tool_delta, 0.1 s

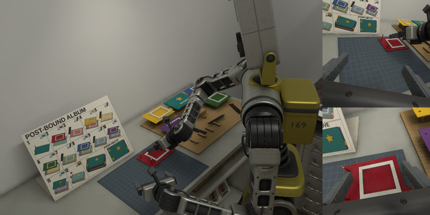R -91 918 1205, -58 64 51, 66 0 75, 100. L -105 847 900, -33 37 87, 94 0 35, 110. Base. Camera 973, -4 51 86, 100 8 0

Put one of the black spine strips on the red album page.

R513533483497500503488 L500500500 B500500500
